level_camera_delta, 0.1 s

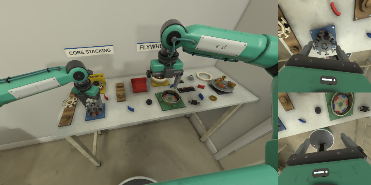R 100 305 356, 0 100 0, 99 0 13, 110. L -252 446 374, 0 100 0, 98 1 -19, 83. Base. Camera 1319, 0 69 72, 100 0 0

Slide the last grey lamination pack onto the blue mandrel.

R500500500500500500500 L500513500500500500494 B500500500
